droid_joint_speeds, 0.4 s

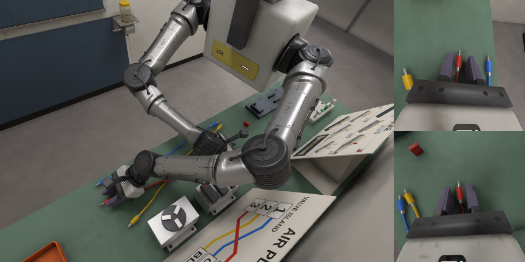R joints 67 -4 -98 89 -64 66 -78, 255 192 28, -72 28 -63, 36 93 0, 28. L joints 85 17 -118 82 -155 40 92, 679 28 27, 75 -25 -61, -31 -95 0, 28. Torso joints 328. Base. Camera 722 325 714, -50 -34 -80, -67 73 11

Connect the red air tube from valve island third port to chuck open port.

[-0.03, -0.01, -0.01, -0.03, 0.00, 0.00, -0.03, 1.00, -0.04, 0.00, 0.01, -0.02, -0.04, 0.00, 0.01, 1.00, -0.001, 0.000, 0.000, 0.000]
